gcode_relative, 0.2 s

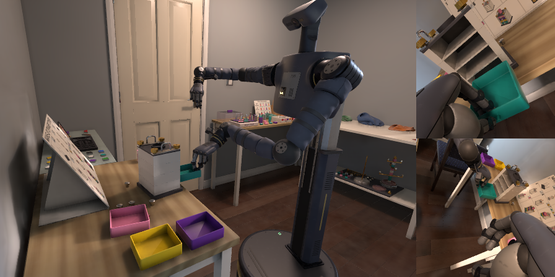R 420 -430 267, 0 1 -100, 34 94 1, 29, tips 15 25 124, 24 69 125, 6 69 125, -10 40 66, -22 40 59. L 526 -4 45, 23 10 -97, -88 -39 -26, 0, tips 16 -39 124, 25 -51 126, 7 -53 125, -10 -43 56, -22 -42 50. Base. Camera 744 903 437, -27 -93 -26, -96 27 3

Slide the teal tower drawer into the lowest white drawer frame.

T1 G91 G1 X0.0 Y0.0 Z0.0 A0.0 B0.0 C0.0 S29.1
T2 G91 G1 X1.9 Y1.5 Z-0.2 A0.2 B-0.4 C0.5 S0.0
